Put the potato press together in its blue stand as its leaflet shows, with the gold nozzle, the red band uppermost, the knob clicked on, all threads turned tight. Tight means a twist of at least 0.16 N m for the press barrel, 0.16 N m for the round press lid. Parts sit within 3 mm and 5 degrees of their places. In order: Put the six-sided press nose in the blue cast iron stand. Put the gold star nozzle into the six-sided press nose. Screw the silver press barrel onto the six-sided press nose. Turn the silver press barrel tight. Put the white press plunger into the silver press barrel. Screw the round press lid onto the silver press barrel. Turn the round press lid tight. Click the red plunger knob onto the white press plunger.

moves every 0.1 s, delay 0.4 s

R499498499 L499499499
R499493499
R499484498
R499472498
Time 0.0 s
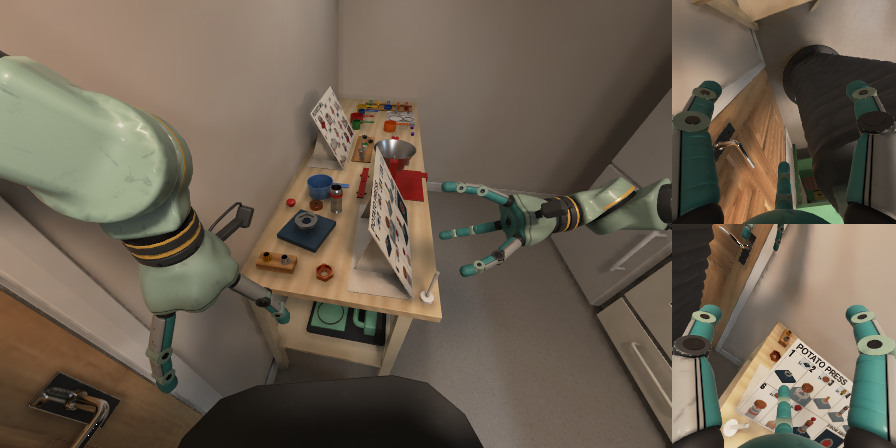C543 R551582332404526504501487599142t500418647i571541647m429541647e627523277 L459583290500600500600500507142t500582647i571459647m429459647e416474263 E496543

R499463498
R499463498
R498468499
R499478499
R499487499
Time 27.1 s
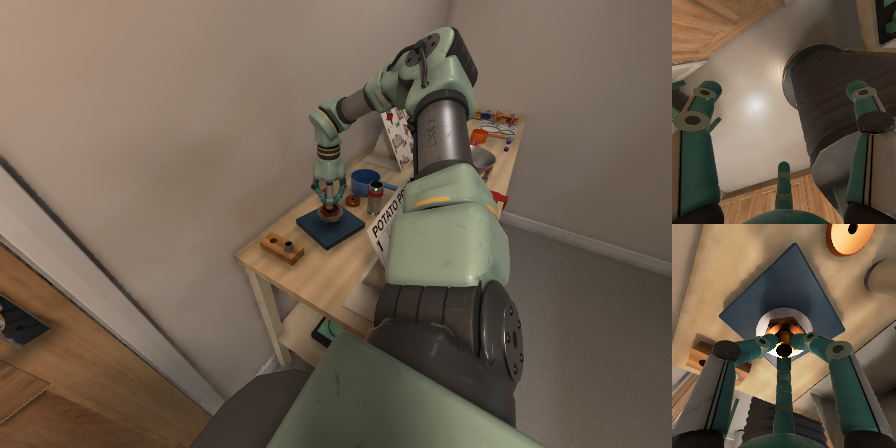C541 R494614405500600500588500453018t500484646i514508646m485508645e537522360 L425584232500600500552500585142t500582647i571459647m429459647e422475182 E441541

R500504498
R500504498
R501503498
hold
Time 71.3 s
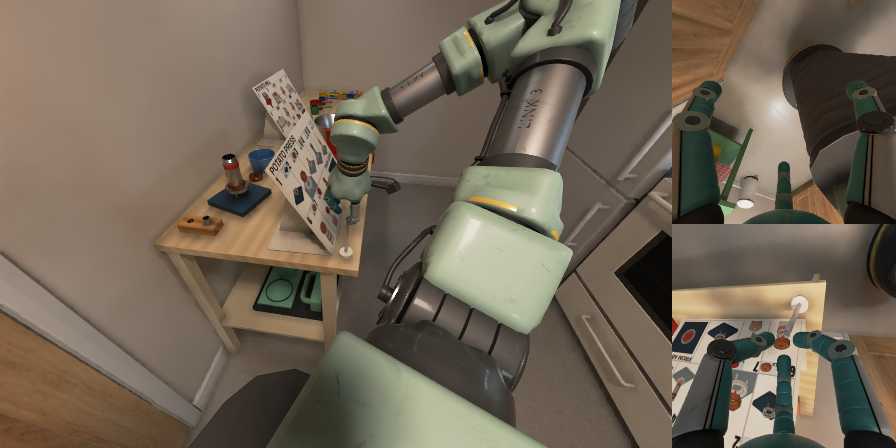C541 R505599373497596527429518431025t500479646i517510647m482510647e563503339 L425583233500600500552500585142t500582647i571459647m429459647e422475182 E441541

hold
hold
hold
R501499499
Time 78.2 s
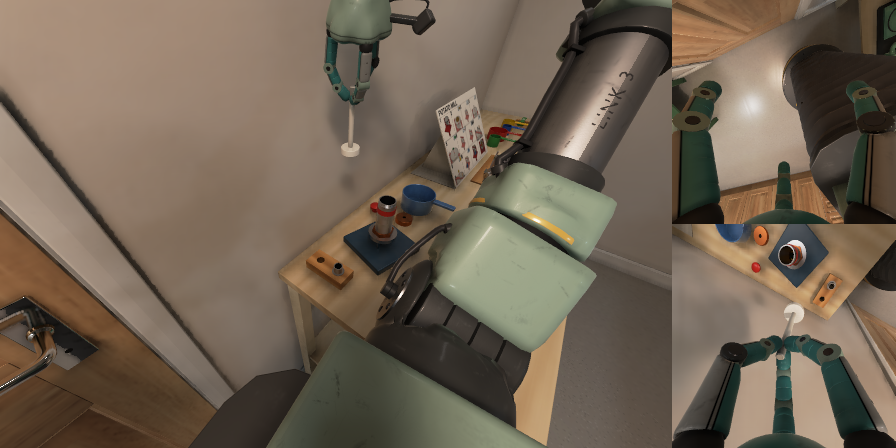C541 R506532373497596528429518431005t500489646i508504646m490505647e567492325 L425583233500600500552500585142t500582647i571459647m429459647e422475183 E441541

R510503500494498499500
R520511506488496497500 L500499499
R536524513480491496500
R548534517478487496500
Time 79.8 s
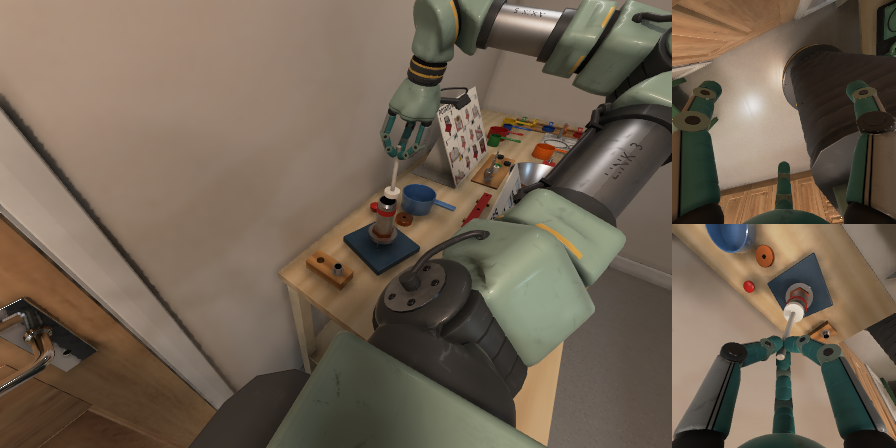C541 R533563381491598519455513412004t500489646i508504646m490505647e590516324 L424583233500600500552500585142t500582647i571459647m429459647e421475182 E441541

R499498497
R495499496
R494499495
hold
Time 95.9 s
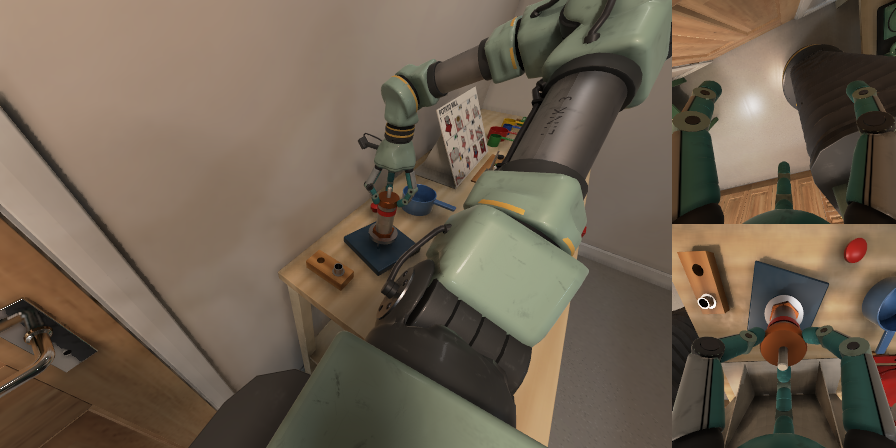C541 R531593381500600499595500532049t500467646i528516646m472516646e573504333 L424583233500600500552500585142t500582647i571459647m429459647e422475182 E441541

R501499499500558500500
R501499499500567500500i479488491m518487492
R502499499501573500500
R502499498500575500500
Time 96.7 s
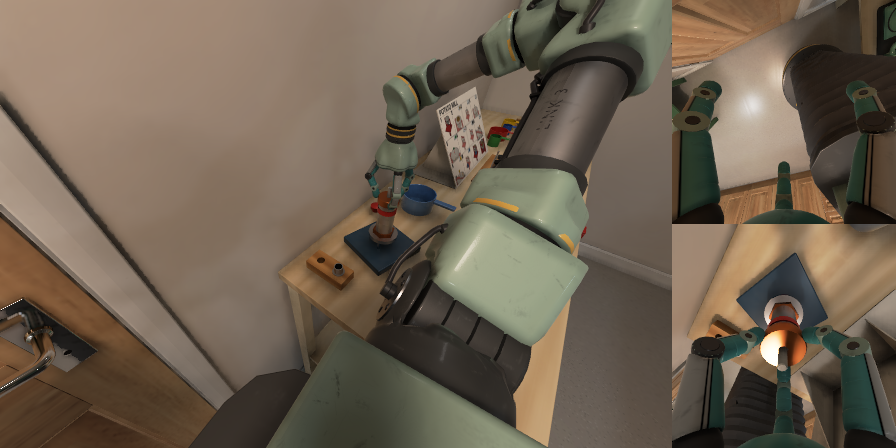C541 R532593381499600500581500441048t500467646i528515646m472516646e570501332 L424583233500600500552500585142t500582647i571459647m429459647e422475182 E441541

R500499497500575500500
R500499497500575500500
R500499498500575500500
R500499498500576500500
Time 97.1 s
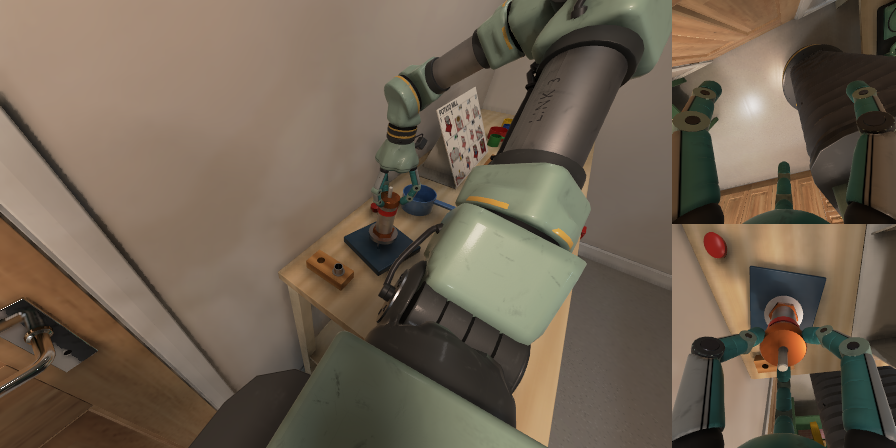C541 R532593381499600500509500400048t500467646i528515646m472516646e566497331 L425583233500600500552500585142t500582647i571459647m429459647e422475182 E441541

R500499498500576500500
R500499498500576500500
R500499498500575500500
R499499498500575500500
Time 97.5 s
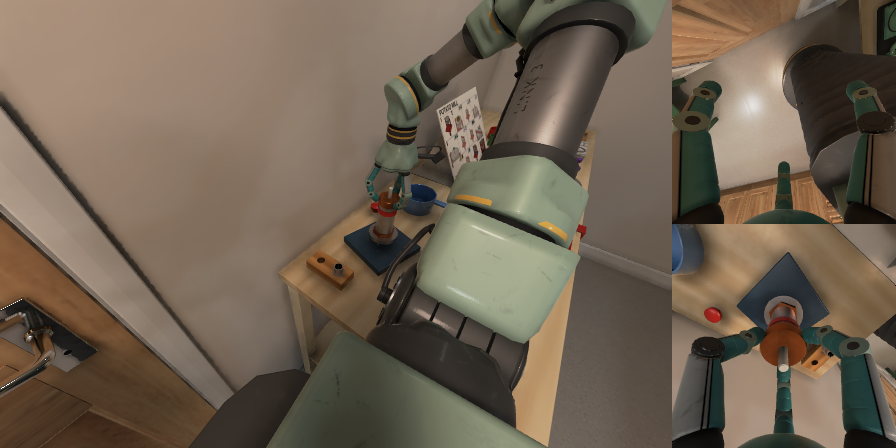C541 R532594381499600500432500427048t500467646i528516646m472516646e560492331 L425583233500600500552500585142t500582647i571459647m429459647e422475182 E441541

R499499498500575500500
R499499498500570500500e465493504
R500499499500559500500e477497503
R500499499500543500500e489500503
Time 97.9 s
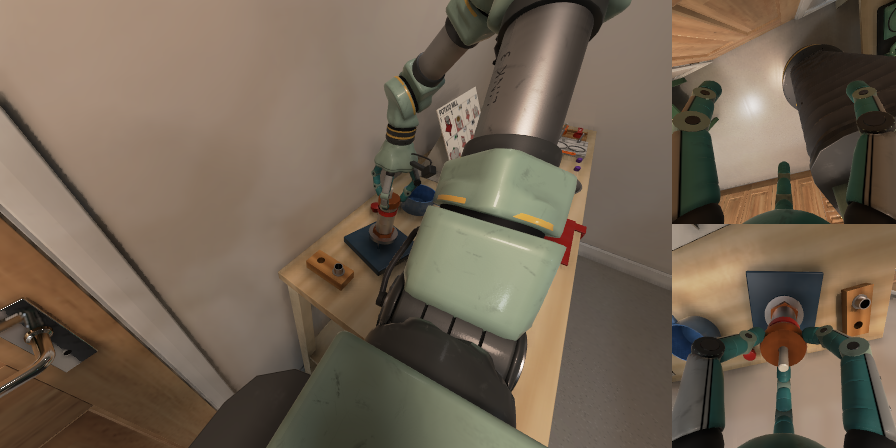C541 R532594381500600501400500503048t500467646i528516646m472516646e549487331 L425583233500600500552500585142t500582647i571459647m429459647e422475182 E441541

R501499499500525500500
hold
hold
hold
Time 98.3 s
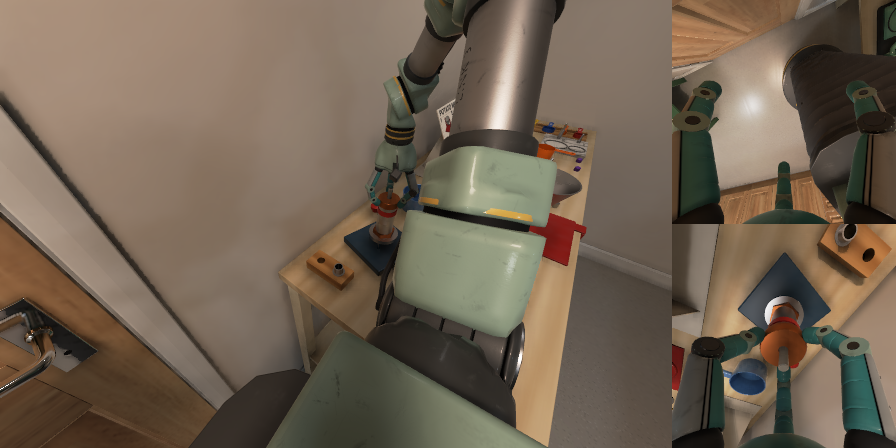C541 R532594381500600500429500570048t500467646i528516646m472516646e538484331 L425583233500600500552500585142t500582647i571459647m429459647e422475182 E441541

hold
Rt500509497i489492496m511493496
R500499498500499500500t500501500i499499500m501499500
R500499498500497500500t500499500i501501500m499501500
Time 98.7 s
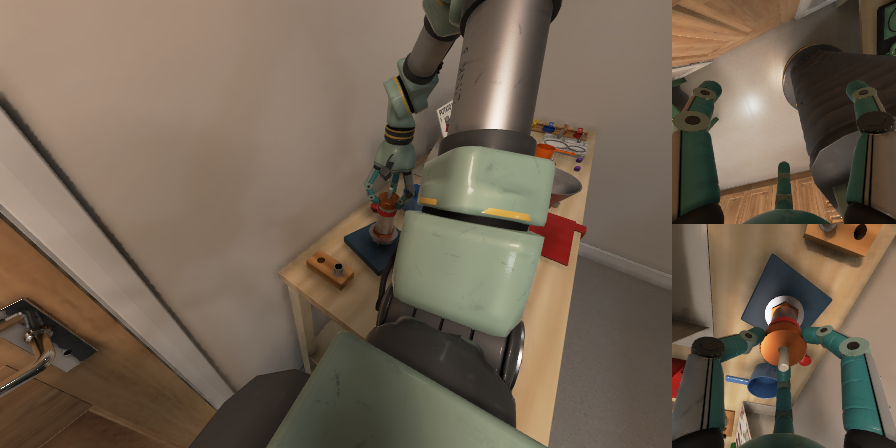C541 R532594381501600500441500580048t500467646i528516646m472516646e537484331 L425583233500600500552500585142t500582647i571459647m429459647e422475182 E441541

R500499498500493500500t500498500i502501500m498501500
R500499498500482500500t500496500i503501500m497501500e514504501
R500499498500469500500i503501500m498501500e532509501
R500498498500452500500t500498500m498501500e551517500
R501498499500439500500
R501498500500431500500
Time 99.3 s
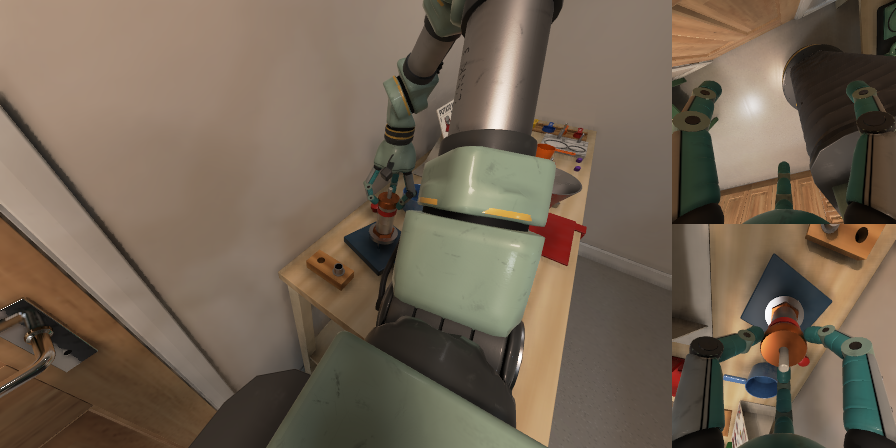C541 R531594381501600500437500578054t500465647i530517647m469517646e538484331 L425583233500600500552500585142t500582647i571459647m429459647e422475182 E441541

R501498500500428500500
R500498500499427500500i501501500
R500498499500427500500
R501499499500427500500m500501500
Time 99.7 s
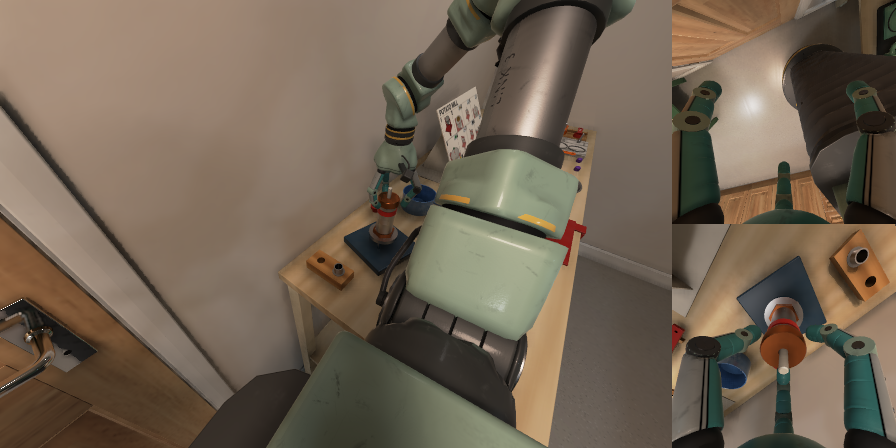C541 R531594380500600500406500535059t500462647i532518647m467518647e551488331 L425583233500600500552500585142t500582647i571459647m429459647e422475182 E441541

R501499499500427500500t500499500
R501499499500427500500
R501498499500427500500
R501498499500427500500
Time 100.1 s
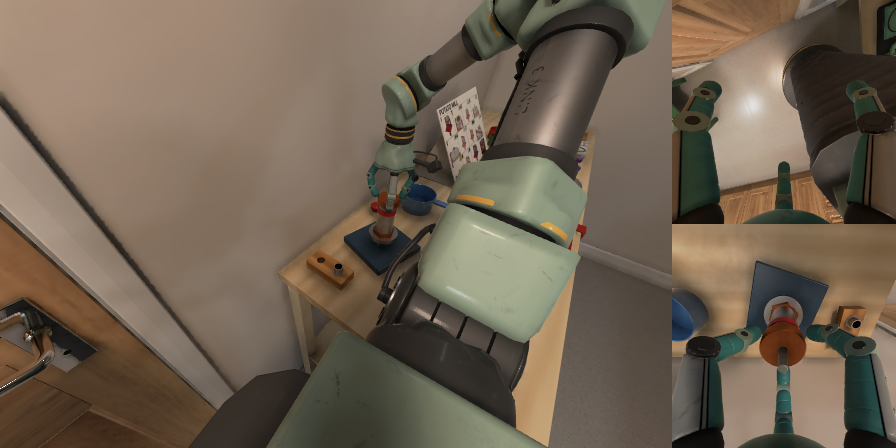C541 R531593381500600500410500456060t500462647i533519647m467518647e560493331 L424583233500600500552500585142t500582647i571459647m429459647e422475182 E441541

R501498499500427500500
R500499499500426500500
R500498499500426500500
R500499499500426500500
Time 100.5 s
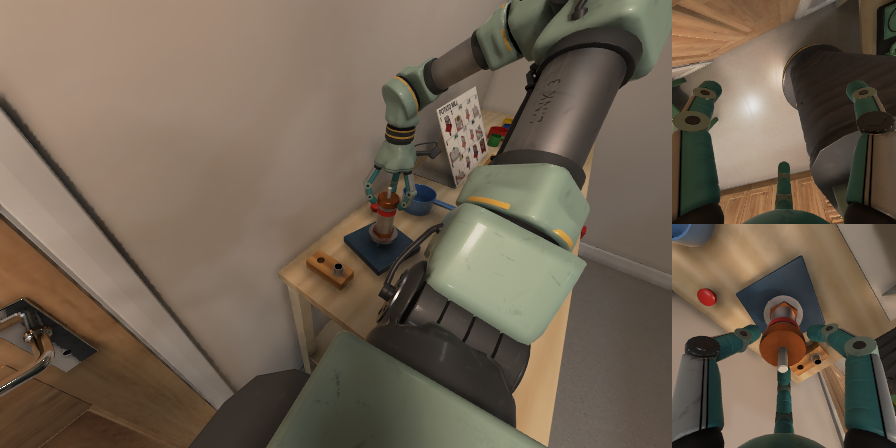C541 R531594381500600500471500404061t500462647i533519647m467519647e567498332 L424583233500600500552500585142t500582647i571459647m429459647e422475182 E441541

R501498499500427500500
R501499498500427500500
R500498498500427500500
R500498498500426500500
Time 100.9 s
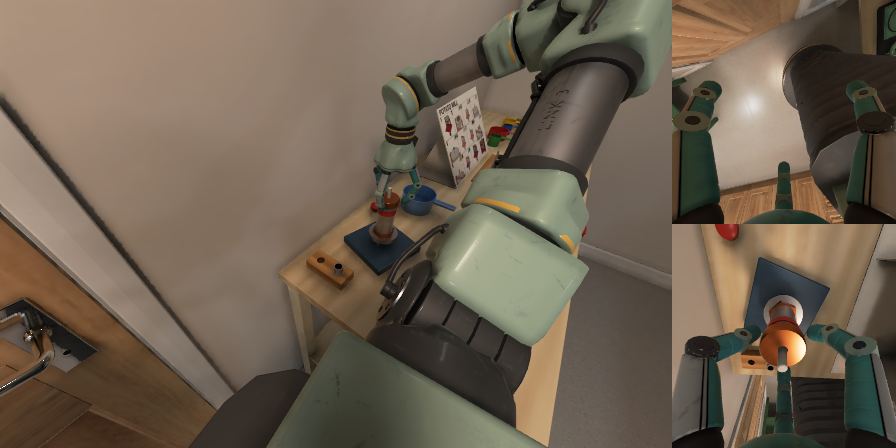C541 R531594381500600500550500414061t500461647i533519647m467519647e571502332 L424583233500600500552500585142t500582647i571459647m429459647e422475182 E441541

R500498499500426500500
R501499499500426500500
R501499499500427500500
R501499499500427500500
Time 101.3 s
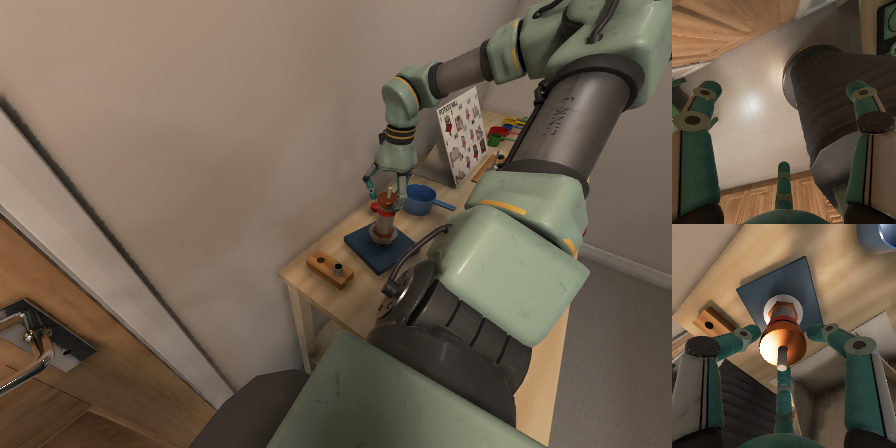C541 R532594381500600500598500478061t500461647i533519647m467519647e573504332 L424583233500600500552500585142t500582647i571459647m429459647e422475182 E441541

R500498498500429500500
R500498498500438500500
R500498498500451500500
R500498499500469500500
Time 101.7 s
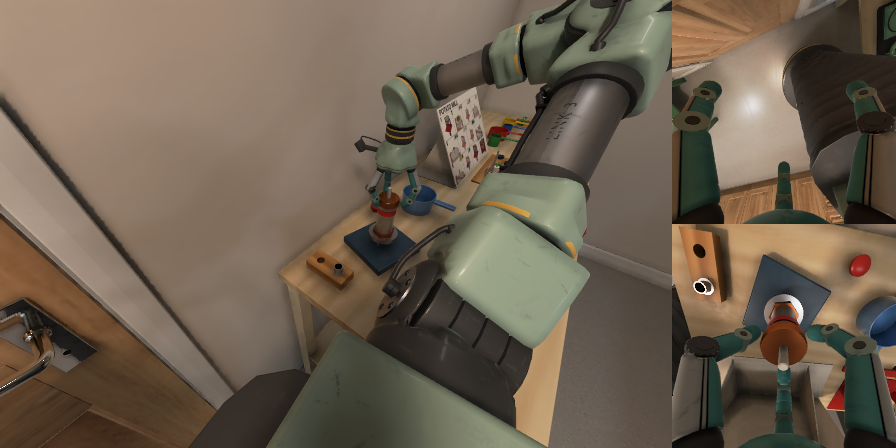C541 R532594381500600500582500557061t500461647i533519647m467519647e575506333 L424583233500600500552500585142t500582647i571459647m429459647e422475182 E441541

hold
hold
hold
hold
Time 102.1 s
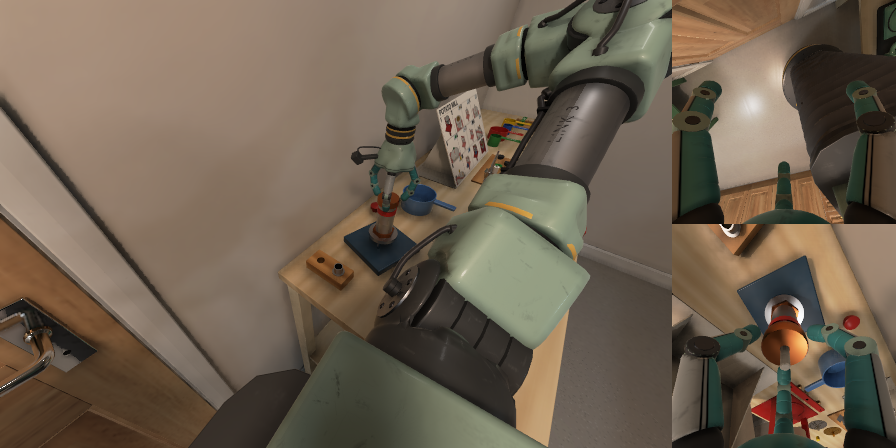C541 R531594381500600500529500596061t500461647i533519647m467519647e576508333 L424583233500600500552500585142t500582647i571459647m429459647e422475182 E441541

Rt500504500i496498500m504498500
Rt500505500i495497500
Rt500505500m504497500
R501499498500501500500t500505500i499499500m504497500
R501499498500504500500t500501500m504497500
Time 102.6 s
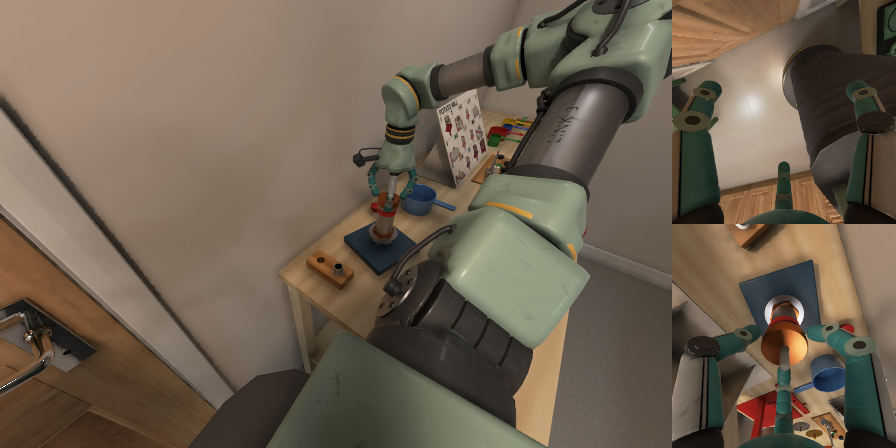C541 R531594381500600500521500598061t500462647i533519647m467519647e576508333 L424583233500600500552500585142t500582647i571459647m429459647e422475182 E441541

R501499498500509500500t500501499i498499499m501499499
R501499499500522500500t500507498i489494497m508495497
R500499499500537500500t500514496i481490493m515490494
R500498499501554500500t500518494i477487490m520488491
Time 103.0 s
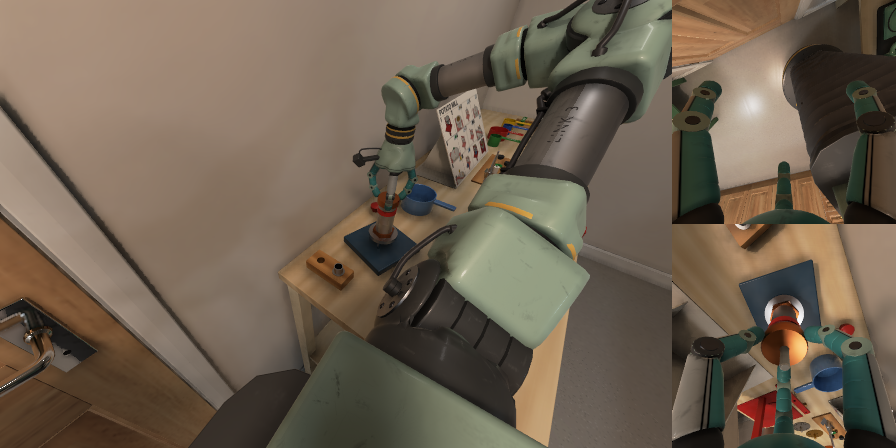C541 R531594381500600500522500598052t500466647i530517647m471517647e576508333 L424583233500600500552500585142t500582647i571459647m429459647e422475182 E441541

R500498498501567500500i478488491
R501498498501574500500m519489492
R501498498500578500500e496497501
R501498499500578500500
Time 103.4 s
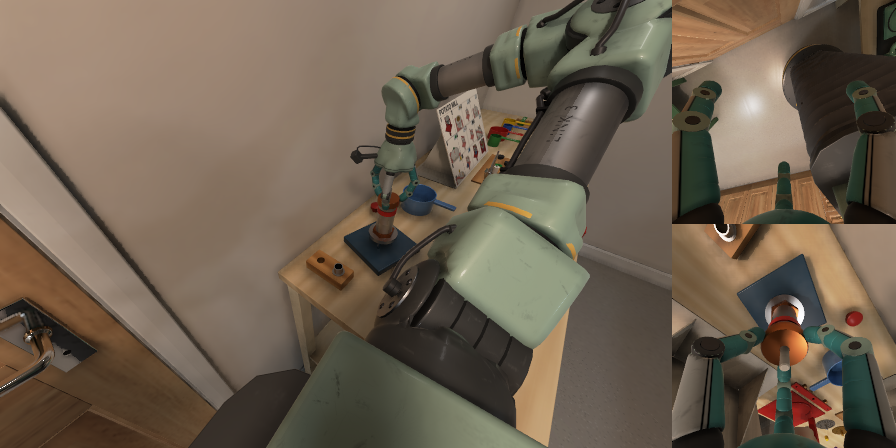C541 R531594381500600500546500589049t500467646i529516646m473516646e576508333 L424583233500600500552500585142t500582647i571459647m429459647e422475182 E441541

R500498499500579500500
R500498499501579500500
R500498499501579500500
R501498498500579499500
